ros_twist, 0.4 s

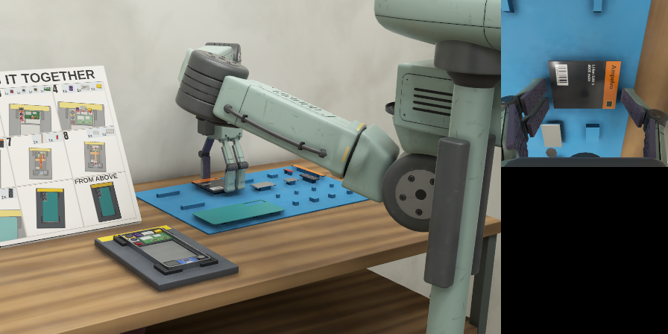R 808 -164 24, 0 0 -100, 99 -16 0, 94. Base. Camera -332 943 477, 67 -70 -26, -72 -70 3

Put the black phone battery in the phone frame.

twist: {linear: {x: 0.000, y: 0.000, z: -0.001}, angular: {x: 0.00, y: 0.00, z: 0.00}}
gripper: {position: 0.078}
cmd_vel: {linear: {x: 0.000, y: 0.000}, angular: {z: 0.000}}
